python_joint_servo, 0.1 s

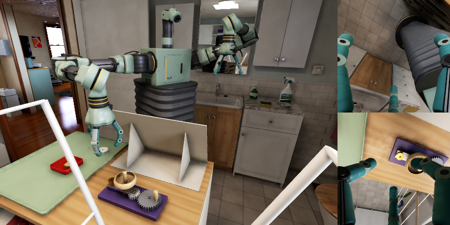R joints 92 88 -94 101 -124 106 140, 363 -550 192, 1 0 -100, 94 33 1, 69, tips 0 -43 147, 36 21 147, -37 21 147. L joints 119 36 -85 120 -99 119 -44, 358 133 406, 0 0 -100, 0 -100 0, 142, tips 0 82 147, 71 -41 147, -71 -41 147. Torso joints 475. Base. Camera 941 -725 526, -73 59 -34, 62 78 2
right.servo_j([1.601, 1.542, -1.634, 1.766, -2.162, 1.849, 2.446])
right.gripper.move(0.069)
right.move_thumb(0.000, -0.043, 0.147)
right.move_index(0.036, 0.021, 0.147)
right.move_middle(-0.037, 0.021, 0.147)
left.servo_j([2.080, 0.630, -1.486, 2.089, -1.729, 2.084, -0.769])
left.gripper.move(0.142)
left.move_thumb(0.000, 0.082, 0.147)
left.move_index(0.071, -0.041, 0.147)
left.move_middle(-0.071, -0.041, 0.147)
torso.move(0.475)
base.move(0.000, 0.000, 0.000)

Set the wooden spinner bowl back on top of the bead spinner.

right.servo_j([1.607, 1.568, -1.626, 1.780, -2.171, 1.875, 2.422])
right.move_index(0.037, 0.021, 0.147)
left.servo_j([2.079, 0.631, -1.488, 2.086, -1.730, 2.083, -0.772])
